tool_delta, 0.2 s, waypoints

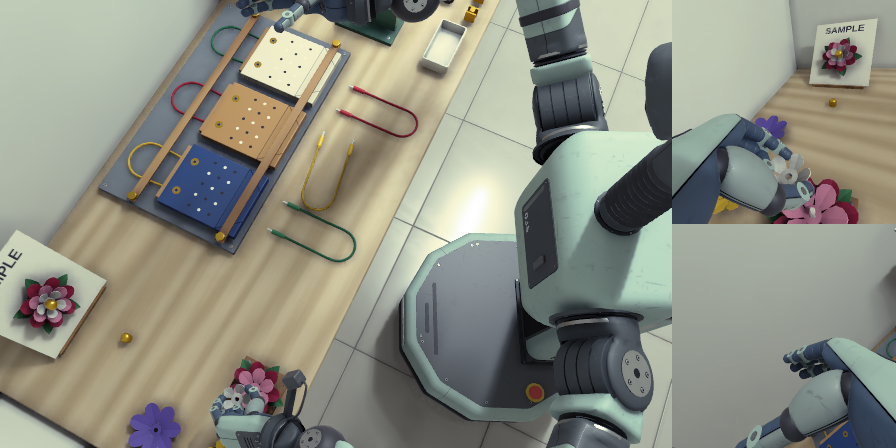R -98 583 512, -81 -9 -58, -57 32 75, 81, tips 13 -10 103, 18 89 104, 3 90 105, -11 90 102. L -153 881 49, -23 78 58, 94 2 35, 17, tips 13 -19 104, 13 -60 106, 5 -36 59, -8 -34 52. Base. Camera 945, 0 94 35, 100 0 0

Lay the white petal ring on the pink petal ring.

R500500500500500500500 L501507502500501500486t500497499i500503499m500500500r500500500
